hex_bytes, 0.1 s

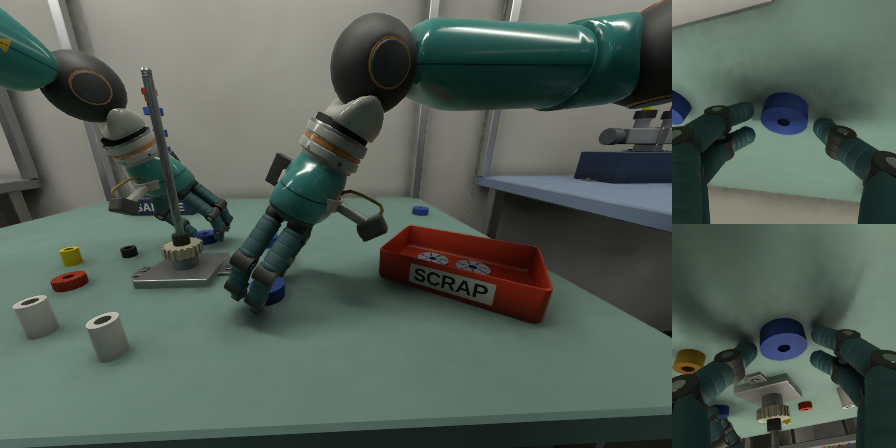R -79 143 241, -47 88 2, -23 -10 -97, 45, tips 0 -31 146, 12 30 147, -12 30 147. L -236 142 411, 21 88 43, -96 12 24, 49, tips 0 33 145, 12 -32 147, -12 -32 146. Base. Head -19 18. Camera 164, 0 30 95, 100 0 0

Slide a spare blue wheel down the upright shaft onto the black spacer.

800800800800800800A4C8008008008008008008008008008017F2805800800800AC5800798801800845804800843804800800800800800
